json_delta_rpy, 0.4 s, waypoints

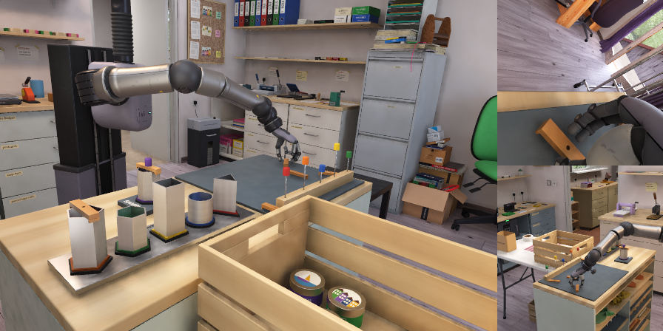R 602 124 28, 0 0 -100, 99 16 0, 27, tips 13 19 104, 20 59 106, 6 59 105, -8 34 55. Base. Camera 810 -1016 340, -28 92 -28, 95 30 5

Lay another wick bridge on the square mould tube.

{"arm": {"position": {"x": -0.1, "y": -0.4, "z": -5.2}, "grip": 0.14, "thumb": {"thumb_x": 0.1, "thumb_y": 6.5, "thumb_z": 0.0}, "index": {"index_x": -0.9, "index_y": -10.4, "index_z": 0.1}, "middle": {"middle_x": 0.0, "middle_y": -10.1, "middle_z": 0.1}, "ring": {"ring_x": 0.0, "ring_y": 0.0, "ring_z": 0.1}}, "base": {"forward": -0.5, "left": -0.2, "turn_left": 0.0}}
